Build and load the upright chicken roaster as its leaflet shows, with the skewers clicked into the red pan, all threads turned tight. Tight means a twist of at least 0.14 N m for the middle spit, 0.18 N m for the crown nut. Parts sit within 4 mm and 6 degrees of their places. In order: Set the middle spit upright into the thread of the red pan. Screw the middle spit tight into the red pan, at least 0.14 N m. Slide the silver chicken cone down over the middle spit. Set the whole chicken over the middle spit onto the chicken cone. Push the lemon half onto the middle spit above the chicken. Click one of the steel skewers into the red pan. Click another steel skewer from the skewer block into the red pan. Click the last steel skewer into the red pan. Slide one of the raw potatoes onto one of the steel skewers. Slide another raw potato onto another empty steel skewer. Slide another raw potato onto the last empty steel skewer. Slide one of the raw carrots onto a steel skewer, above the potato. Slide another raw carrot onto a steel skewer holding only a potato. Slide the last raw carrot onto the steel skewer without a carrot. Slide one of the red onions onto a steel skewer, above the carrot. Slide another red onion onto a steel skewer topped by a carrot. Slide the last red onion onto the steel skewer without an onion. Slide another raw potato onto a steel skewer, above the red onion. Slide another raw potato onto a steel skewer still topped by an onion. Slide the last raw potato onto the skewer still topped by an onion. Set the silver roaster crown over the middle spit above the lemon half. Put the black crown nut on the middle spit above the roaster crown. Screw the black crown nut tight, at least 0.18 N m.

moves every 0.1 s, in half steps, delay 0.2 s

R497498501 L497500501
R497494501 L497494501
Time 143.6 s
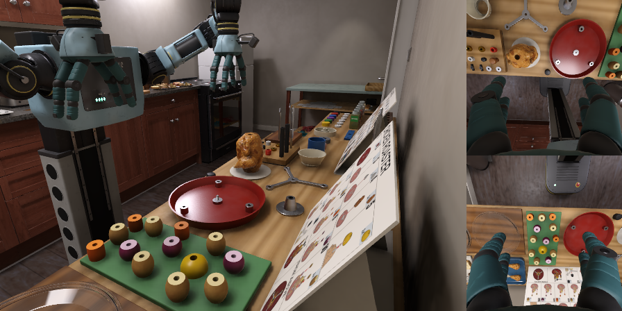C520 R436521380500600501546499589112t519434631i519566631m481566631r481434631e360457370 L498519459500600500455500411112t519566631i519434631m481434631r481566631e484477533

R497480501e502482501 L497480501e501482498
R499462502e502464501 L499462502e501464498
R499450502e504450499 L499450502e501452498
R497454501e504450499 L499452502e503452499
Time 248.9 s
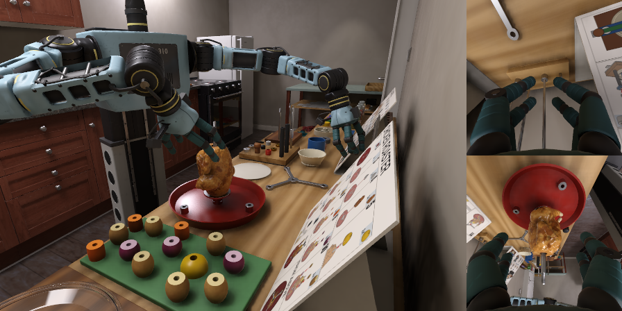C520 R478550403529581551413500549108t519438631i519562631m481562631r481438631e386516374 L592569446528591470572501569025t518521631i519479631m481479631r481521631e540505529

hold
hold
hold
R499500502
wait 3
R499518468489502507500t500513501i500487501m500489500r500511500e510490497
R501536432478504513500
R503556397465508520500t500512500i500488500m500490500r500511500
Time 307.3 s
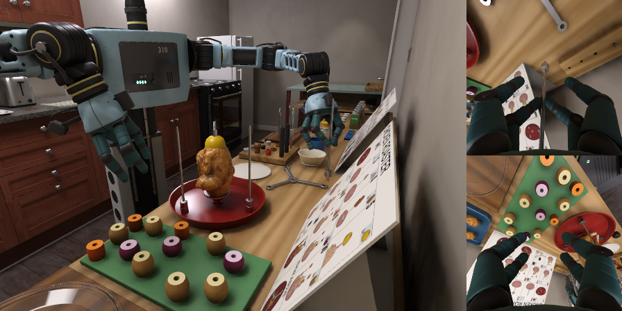C520 R454546368537593507481500598052t518466631i519534631m481534631r481466631e358501379 L558556430509591459598499520060t518538631i519462632m481490630r481508630e540501529

L344496544501570503500
L344496544501570503500
L347500543501568503500
L354504540501566503500
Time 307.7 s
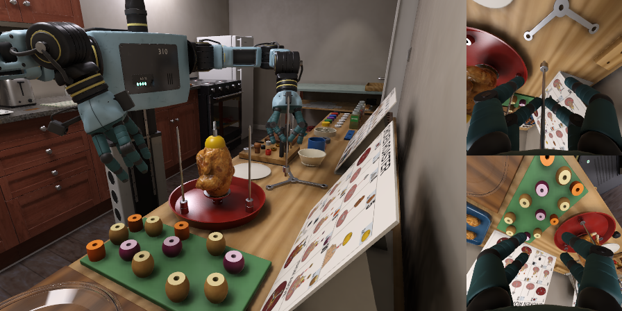C520 R454546368537593507481500598052t518466631i519534631m481534631r481466631e359502378 L532555437493591460598499481060t518538631i519462632m481490630r481508630e539501536

L363508538501560503500
L380512534499554502500e502502484
L396518529500546500500
L415522523500538500500
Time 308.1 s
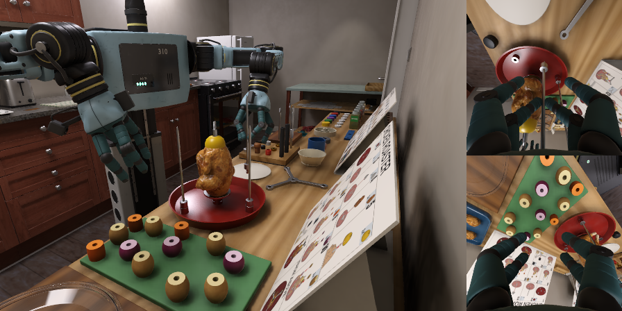C520 R454546367537593507481500598052t518466631i519534631m481534631r481466631e359502378 L507556444479591466584499446060t518538631i519462632m481490630r481508630e539502537

L436524518501530503500
L455524514501520503500
L471522509499512502500
L485516507500506500500
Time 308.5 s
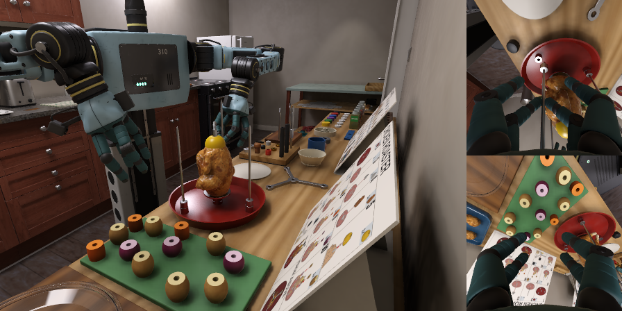C520 R454546367537593507481500598052t518466631i519534631m481534631r481466631e359502378 L493560448472591471571500429060t518538631i519462632m481490630r481508630e540503533

L492510504
L497506503
hold
hold
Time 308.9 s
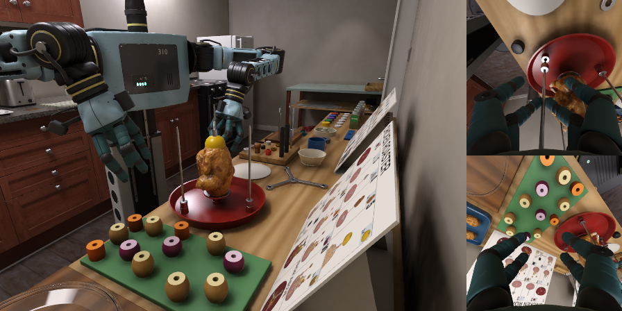C520 R454546368537593507481500598052t518466631i519534631m481534631r481466631e359502378 L491563448470591473568500426060t518538631i519462632m481490630r481508630e540504532

hold
hold
hold
hold
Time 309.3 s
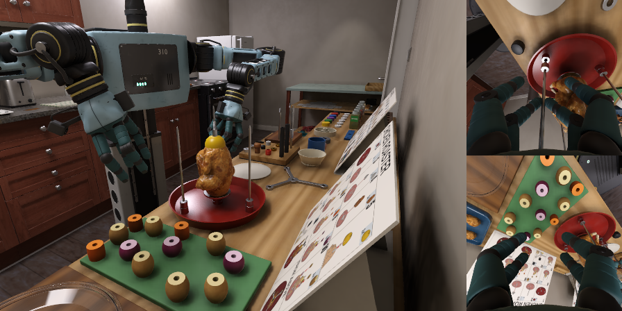C520 R454546367537593507481500598052t518466631i519534631m481534631r481466631e359502378 L491563448470592473568500426060t518538631i519462632m481490630r481508630e540504532

hold
hold
hold
hold
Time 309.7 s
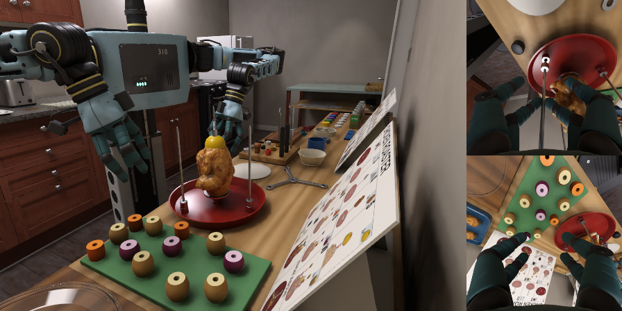C520 R454546367537593507481500598052t518466631i519534631m481534631r481466631e359502378 L491563448470592473568500426060t518538631i519462632m481490630r481508630e540504532

hold
hold
hold
hold
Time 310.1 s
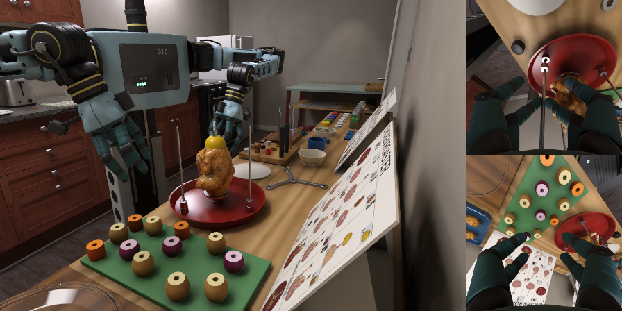C520 R454546367537593507481500598052t518466631i519534631m481534631r481466631e359502378 L491563448470592473568500426060t518538631i519462632m481490630r481508630e540504532

hold
hold
hold
hold
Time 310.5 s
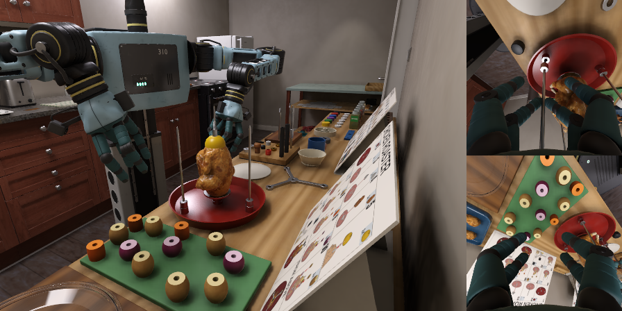C520 R454546367537593507481500598052t518466631i519534631m481534631r481466631e359502378 L491563448470592473568500426060t518538631i519462632m481490630r481508630e540504532

hold
hold
L499500502
hold
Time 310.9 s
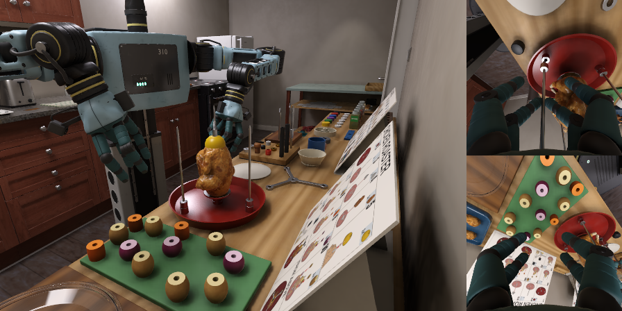C520 R454546367537593507481500598052t518466631i519534631m481534631r481466631e359502378 L491563448470592473568500426060t518538631i519462632m481490630r481508630e540504532

L499502502
L500502500
L500504500
L500504500
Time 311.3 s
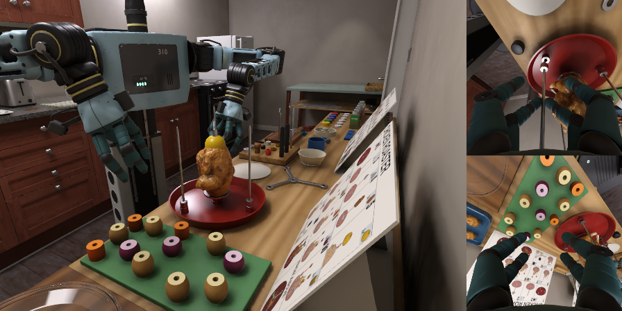C520 R454546367537593507481500598052t518466631i519534631m481534631r481466631e359502378 L491563448470592473568500426060t518538631i519462632m481490630r481508630e540505532

hold
L501502503
L501502503
L499504502
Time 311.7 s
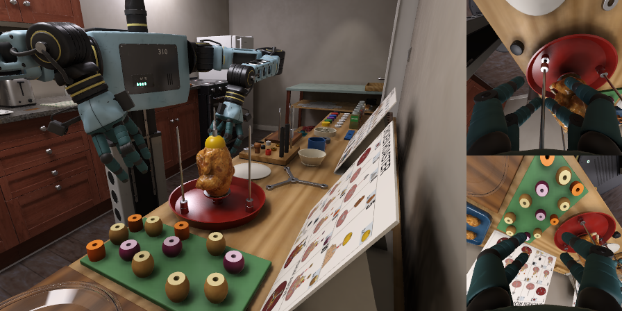C520 R454546367537593507481500598052t518466631i519534631m481534631r481466631e359502378 L491564448470592473568500426060t518538631i519462632m481490630r481508630e540505532

L499506502
L499508502
L499510502
L499512502
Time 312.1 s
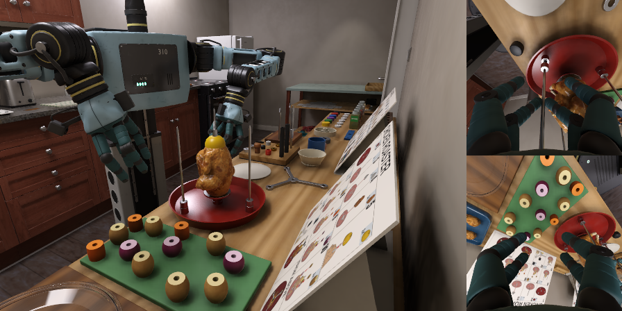C520 R454546367537593507481500598052t518466631i519534631m481534631r481466631e359502378 L491565448470592473568500426060t518538631i519462632m481490630r481508630e540505532

L499512502
L499512502
L499508502
hold
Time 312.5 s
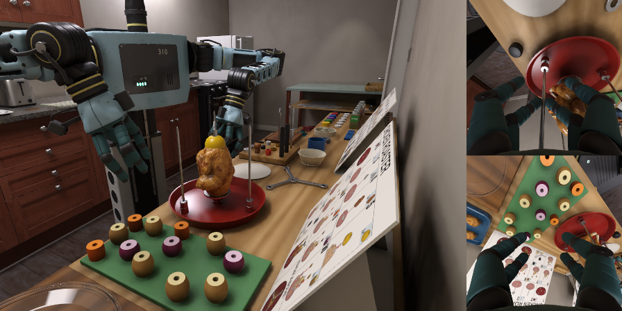C520 R454546367537593507481500598052t518466631i519534631m481534631r481466631e359502378 L491567448470591473568500427060t518538631i519462632m481490630r481508630e539506532

hold
hold
Lm500503501r500502500
Lr500503500
Lr500504500
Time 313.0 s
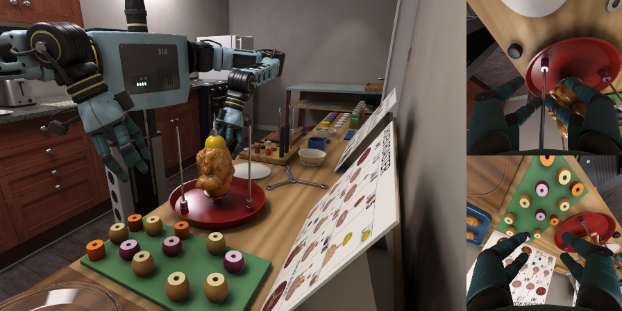C520 R454546367537593507481500598052t518466631i519534631m481534631r481466631e359502378 L491568448470592473568500426060t518538631i519462632m481490630r481508630e539507532

Lm500503500
Lr500499499
Lm500501500r500496499
Lm500499499r500494498
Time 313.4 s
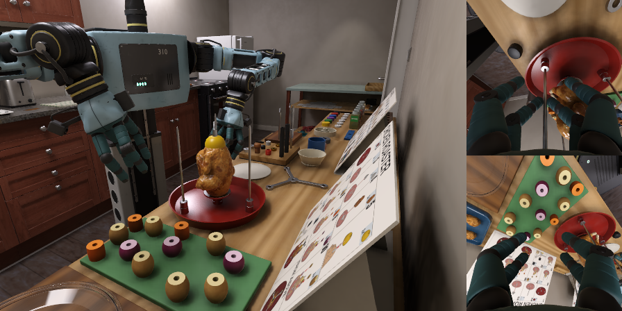C520 R454546367537593507481500598052t518466631i519534631m481534631r481466631e359502378 L491568448470591473568500426060t518538631i519462632m481492631r481513630e539507532

Lm500498500
Lm500497500r500495499
hold
Lm500499499
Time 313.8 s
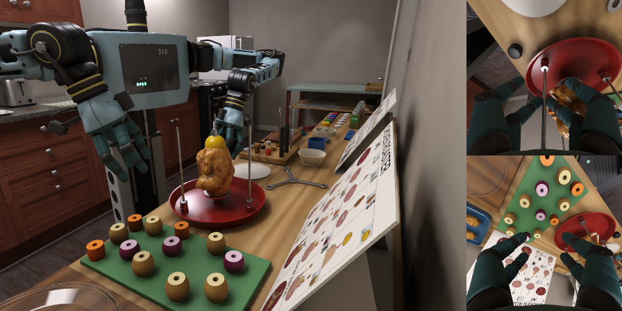C520 R454546367537593507481500598052t518466631i519534631m481534631r481466631e359502378 L491568448470592473568500426060t518538631i519462632m481489632r481509629e539507532

Lm500502499r500498501
Lm500505498r500500501
hold
L499514502
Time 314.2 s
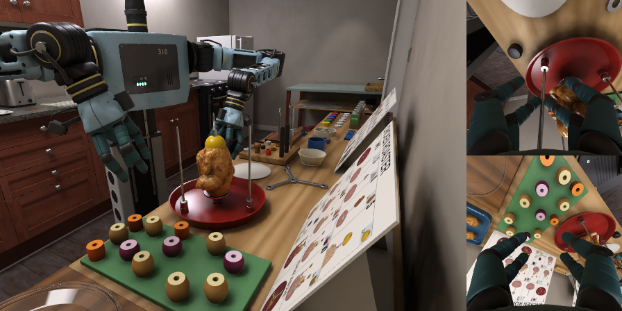C520 R454546367537593507481500598052t518466631i519534631m481534631r481466631e359502378 L491568448470591473568500426060t518538631i519462632m481488631r481508630e539507532

L501538503
L501562503
L504576501
L503576503m500499501r500502499
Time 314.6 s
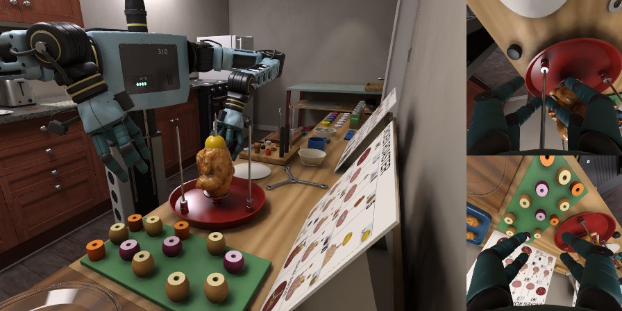C520 R454546367537593507481500598052t518466631i519534631m481534631r481466631e359502378 L491572448470591473568500426060t518538631i519462632m481491630r481509631e539509531

L503568503498500499500m500500501r500503499
L501552503r500503500
L499538502m500501501r500501499e499508491
L499524502m500502501r500499500e499504491
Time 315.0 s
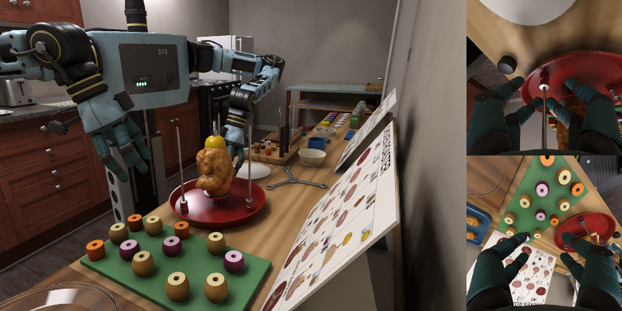C520 R454546367537593507481500598052t518466631i519534631m481534631r481466631e359502378 L492584448470591473568500426060t518538631i519462632m481490631r481511630e539514530

Lm500501500r500498500
Lr500497500
Lr500495499
hold
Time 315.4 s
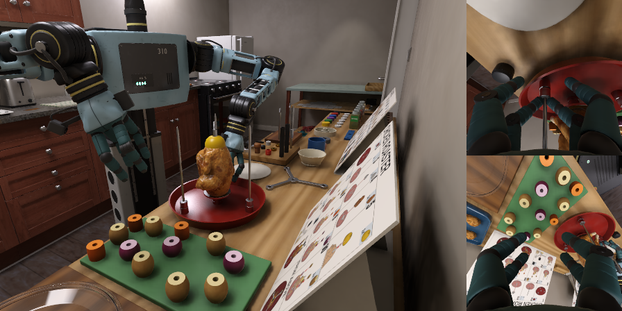C520 R454546368537593507481500598052t518466631i519534631m481534631r481466631e359501378 L491587448470591472567499426060t518538631i519462632m481492631r481512630e538514530

Lr500495499
Lr500495499
L499514502r500494499
L499518502
L499520502
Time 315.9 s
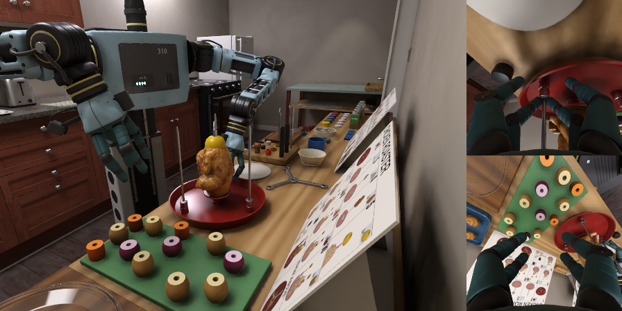C520 R454546368537593507481500598052t518466631i519534631m481534631r481466631e359501378 L492587448470591471568499426060t518538631i519462632m481490631r481510630e538514530

L500520500503500499500
L500522500
hold
L499520502
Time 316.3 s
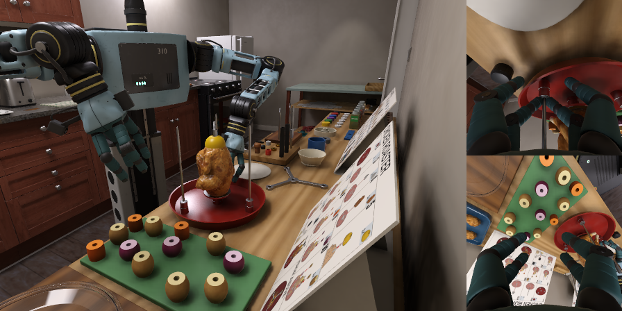C520 R454546368537593507481500598052t518466631i519534631m481534631r481466631e359501378 L492588448469590471568499426060t518538631i519462632m481490631r481510630e538514530

Lr500497500
L499516502
L499510502
L499498502
L499488502
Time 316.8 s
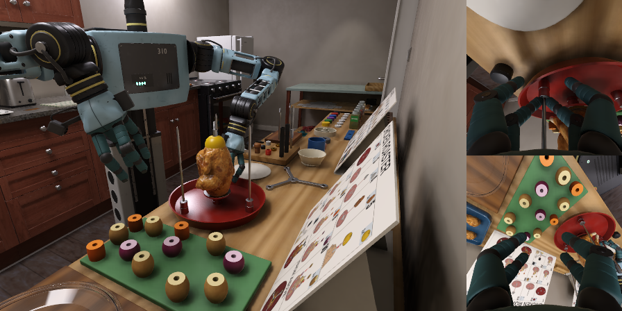C520 R454546368537593507481500598052t518466631i519534631m481534631r481466631e359501378 L492588448469590471568500426060t518538631i519462632m481490631r481510630e538514530

L499482502
L499478502
L499482504m500503499
hold
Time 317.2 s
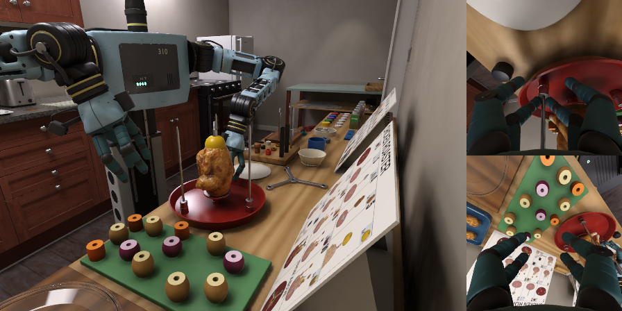C520 R454546367537593507481500598052t518466631i519534631m481534631r481466631e359501378 L492586448470591472568500426060t518538631i519462632m481489632r481509631e539513530

hold
Lm500502500
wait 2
L525486526500496500500t500488500i500512500m500502499r500499500
L553472547503486499500
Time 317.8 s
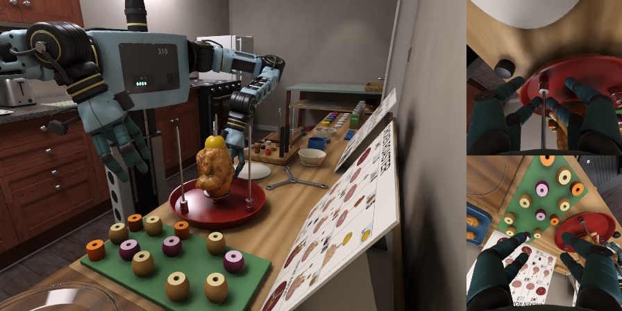C520 R454546367537593507481500598052t518466631i519534631m481534631r481466631e359501378 L492584448470591472568500426060t518538631i519462632m481490632r481509631e539513530

L578448562509462493500t500488500i500512500
L586430562515434488500t500498499i500503499m500491499r500509499
L589416555522410487500t500494500i500506500m500488500r500512500
L587408548526396488500i500505500r500511500
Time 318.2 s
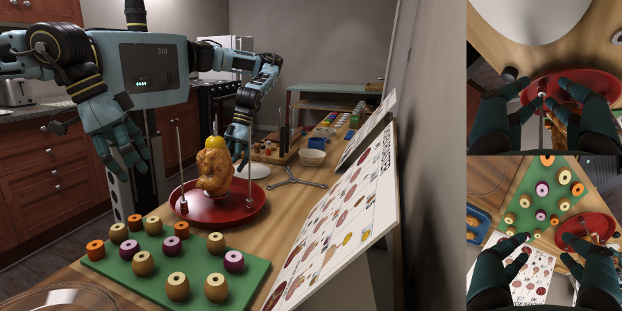C520 R454546368537593507481500598052t518466631i519534631m481534631r481466631e359501378 L501579455476593471576500436036t518526631i519474632m481491631r481509631e537507543

L585406543531390492500t500496500i500504500m500494500
Re503500497 L583404540533388497500e501462504
L586404539533386503500
L586404539531388507500
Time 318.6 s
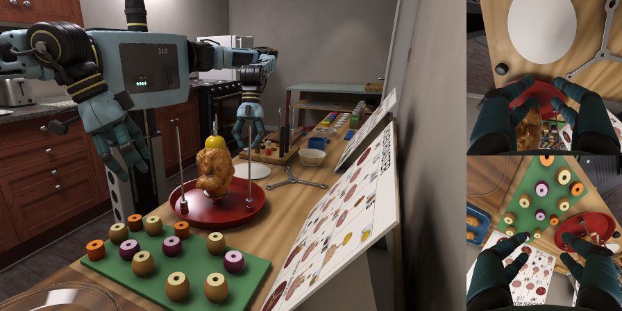C520 R454546368537593507481500598052t518466631i519534631m481534631r481466631e359501378 L516563463497597478599500490027t518521631i519478632m481480631r481520631e535501550

L576412536527398507500
L564426529523416508500
L540452519514446507500
L520476509507472505500
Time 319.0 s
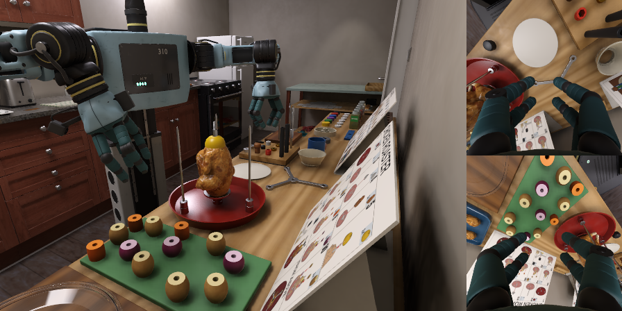C520 R454546368537593507481500598052t518466631i519534631m481534631r481466631e359501378 L531548470502600495586501551027t518521631i519478631m481479631r481521631e536497549

hold
hold
hold
B500499501
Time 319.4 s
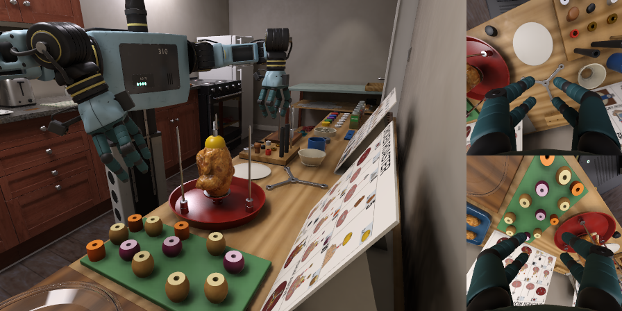C520 R454546368537593507481500598052t518466631i519534631m481534631r481466631e359501378 L535544472500600500576500565027t518521631i519478631m481479631r481521631e536496548

B501491506
B502477516
B504462527
B505453534
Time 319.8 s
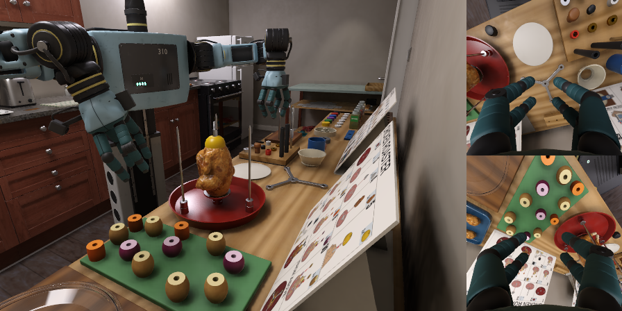C520 R455545366536593507479500598052t518466631i519534631m481534631r481466631e358501374 L533544472499600499574501567027t518521631i519478631m481479631r481521631e532496547

B505451535
B504457531
L504502508500500500500 B503469523
B502485512
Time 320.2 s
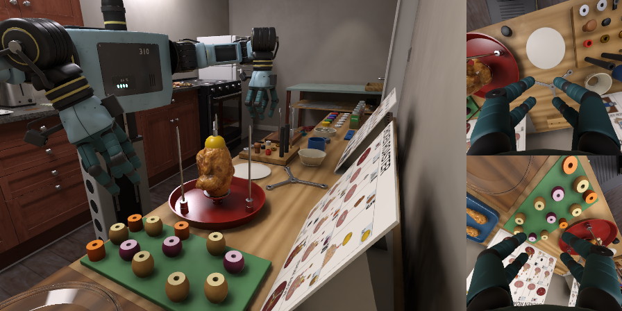C520 R453546353536592512469500595052t518466631i519534631m481534631r481466631e358501353 L521543465500600500567500574027t518521631i519478631m481479631r481521631e514496543

hold
hold
hold
R495500496500502500500
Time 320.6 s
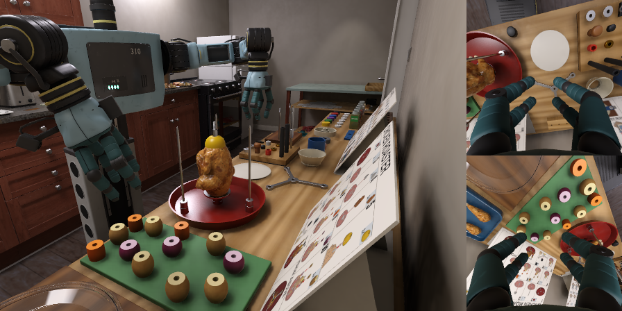C520 R455546352535593512467500594052t518466631i519534631m481534631r481466631e359501349 L521544466500600500566500575027t518521631i519478631m481479631r481521631e511496542

hold
hold
hold
hold
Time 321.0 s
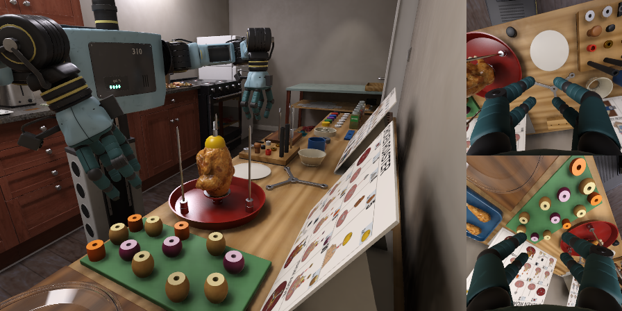C520 R455546351536593512468500595052t518466631i519534631m481534631r481466631e359501349 L520544466500600500566500575027t518521631i519478631m481479631r481521631e511496542

hold
L497498501
hold
hold
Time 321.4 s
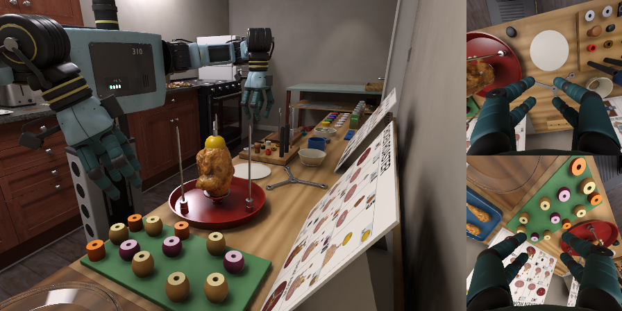C520 R455546352535593512468500595052t518466631i519534631m481534631r481466631e359501349 L520544466500600500566500575027t518521631i519478631m481479631r481521631e511496542

R477526522500484500500t500502500i500498500m500498500r500502500
R456556542500468500500t500505499i500492499m500492499r500508499 L499500502
R434586561500452500500t500502500i500497500m500497500r500503500
R421598572500444500500t500507499i500491499m500491499r500510499
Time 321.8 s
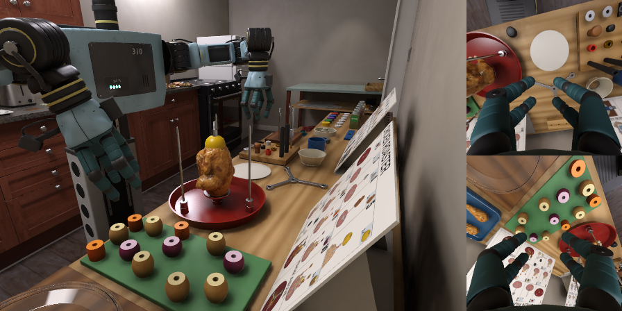C520 R452550354534593514461500592048t518468631i519532631m481532631r481468631e356502350 L520544466500600500566500575027t518521631i519478631m481479631r481521631e511496542

R420604576500440500500t500500501i500502500m500501500r500499500
R423602573500442500500t500499500
R439590559502454501500i500504501m500504501
R455574543502466501500
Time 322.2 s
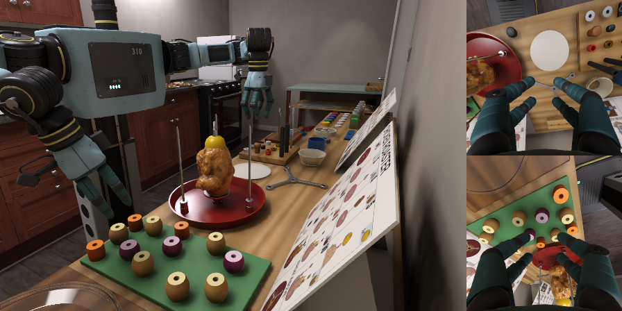C520 R439567367528593525433501574043t518470631i519529630m481529630r481471631e348503354 L520544466500600500566500575027t518521631i519478631m481479631r481521631e511496542

R472550526502480501500
R482530515499488502500
hold
R497504503
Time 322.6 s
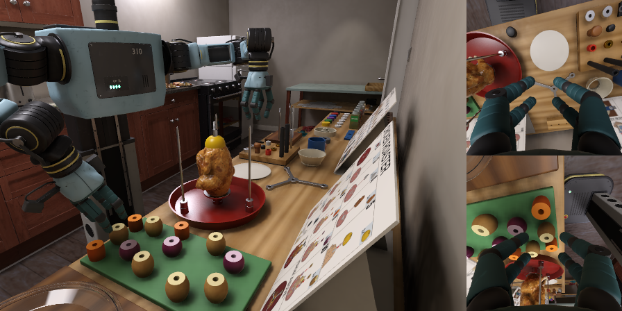C520 R433577373524592530422500563046t518469631i519531631m481531631r481470631e347504355 L520544466500600500566500575027t518521631i519478631m481479631r481521631e511496542

R499500502500500500500
hold
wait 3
R498528499500498500500
R496554499500496500500
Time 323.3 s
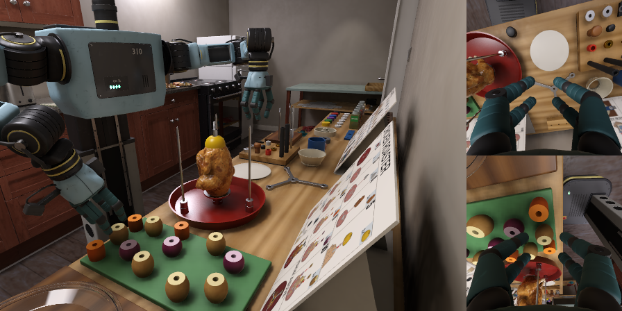C520 R433578373523593530421500562046t518469631i519531631m481531631r481470631e347504355 L520544466500600500566500575027t518521631i519478631m481479631r481521631e511496542

R496570501
R496562501498498499500
R497540501
hold
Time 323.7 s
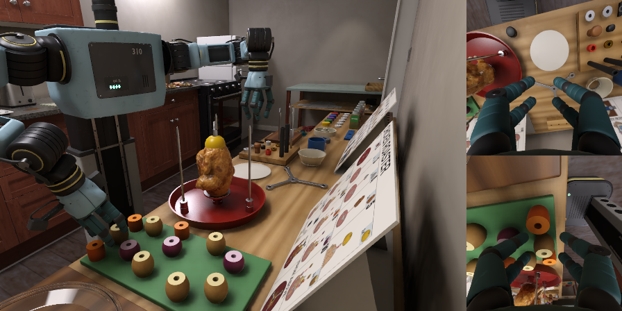C520 R432588373522593530420500560046t518469631i519531631m481531631r481469631e349507354 L520544466500600500566500575027t518521631i519478631m481479631r481521631e511496542

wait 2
R499500502
hold
Rt500505500i500495500m500496500r500503501
hold
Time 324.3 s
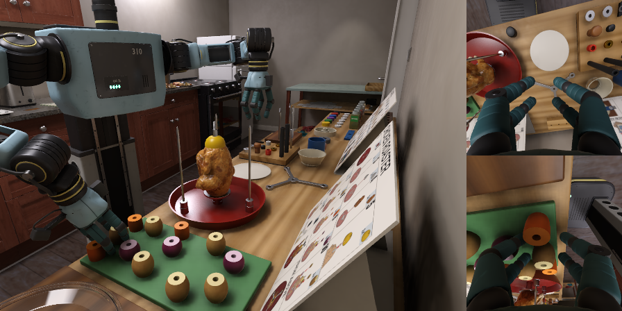C520 R432590373523593530420500560046t518469631i519531631m481531631r481469631e350508353 L520544466500600500566500575027t518521631i519478631m481479631r481521631e511496542

Ri500495500m500496500r500503501
Rm500496500r500504500
Rm500496500r500505500
Rm500496500r500505500
Rm500496500r500505500
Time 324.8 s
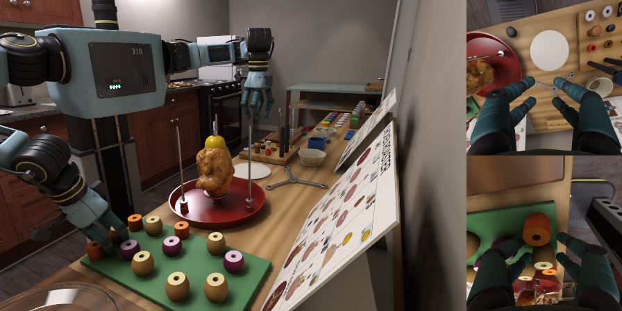C520 R432590373523593530420500560036t518474631i519526631m481526631r481473632e350508353 L520544466500600500566500575027t518521631i519478631m481479631r481521631e511496542

Rr500505499
Rm500496500
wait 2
R501466503m500495499
R511432506500498500500
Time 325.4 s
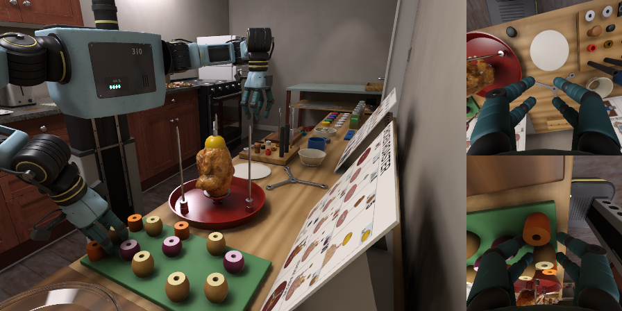C520 R432590373523593530420500560036t518474631i519526631m481526632r481475632e350508353 L520544466500600500566500575027t518521631i519478631m481479631r481521631e511496542

R533406514500494500500
R557398525500488500500
R583398536500484500500e574506471
R598398541502482501500e603502467
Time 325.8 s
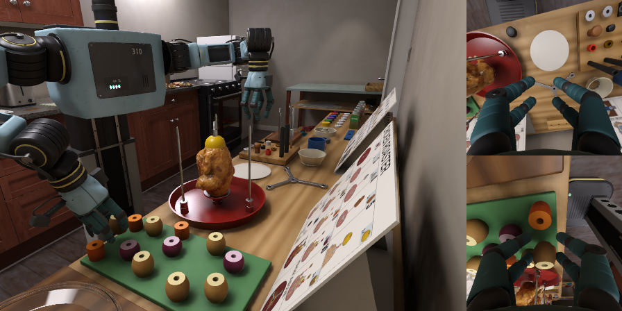C520 R436579374522593530419500559035t518474631i519526631m481526632r481475632e351506353 L520544466500600500566500575027t518521631i519478631m481479631r481521631e511496542

R607400544500480500500
R609400545500480500500
R610398548501480498500
R610398548501480498500
